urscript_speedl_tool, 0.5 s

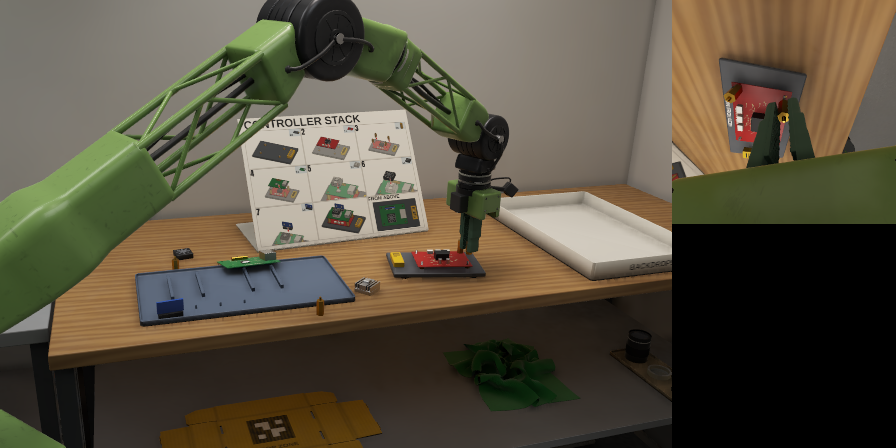R 280 534 1357, 0 100 0, 49 0 -87, 12. Base. Camera 1402, 1 33 94, 100 -2 0

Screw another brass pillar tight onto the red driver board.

speedl(in_tool([-0.001, 0.002, 0.038, 0.01, -0.04, 0.00]), a=5)
rq_move(239)
set_base([0.000, 0.000, 0.000])
